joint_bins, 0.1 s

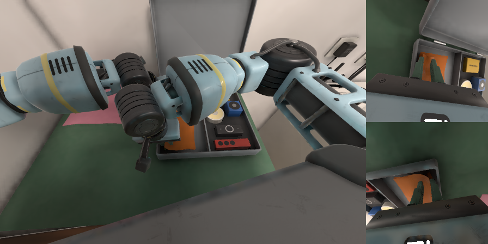R joints 123 12 -92 114 81 -99 114, 412 -17 39, 16 -16 -97, 22 97 -12, 18. L joints 126 16 -98 92 70 -54 -108, 602 -55 58, 42 -40 -82, -27 -91 30, 18. Torso joints 304. Base. Camera 216 -19 414, 56 -15 -81, -27 -96 0

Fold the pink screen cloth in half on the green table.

136 128 129 127 136 129 127 43 132 131 131 126 138 121 126 58 128 128 128 128
